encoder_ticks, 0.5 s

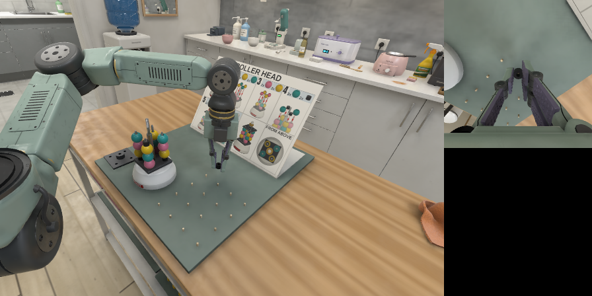R joints -50 111 80 112 67 90 -97, 653 -77 78, 0 0 -100, 55 -84 0, 13. Torso joints 603. Base. Camera 241 -349 470, 69 44 -57, 57 -82 6
1480,3314,2962,3325,2809,3078,939,13,603,0,0,2048

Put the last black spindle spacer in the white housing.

1367,3356,2844,3313,2725,3163,943,8,602,0,0,2048
